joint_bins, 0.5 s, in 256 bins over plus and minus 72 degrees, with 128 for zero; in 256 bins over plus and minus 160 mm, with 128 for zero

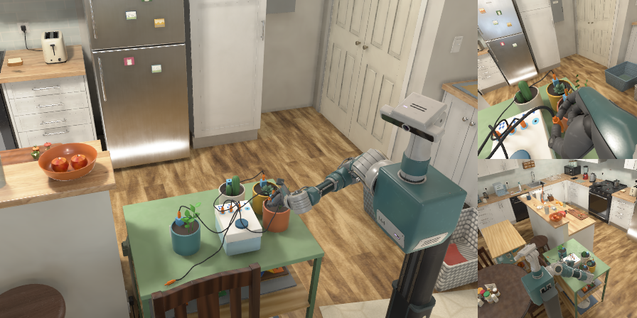R joints -38 46 14 133 -13 -108 160, 293 -493 230, 52 -51 -68, -68 -73 2, 1, tips 17 35 107, 18 57 108, 7 45 62, -11 43 56, -22 42 51. Torso joints 903. Base. Camera 953 841 1374, -31 -79 -54, -93 36 2

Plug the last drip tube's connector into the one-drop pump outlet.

155 106 127 102 100 130 124 0 130 133 123 130 124 123 128 128 128 128 128 128 128 128 128 129 128 128 128
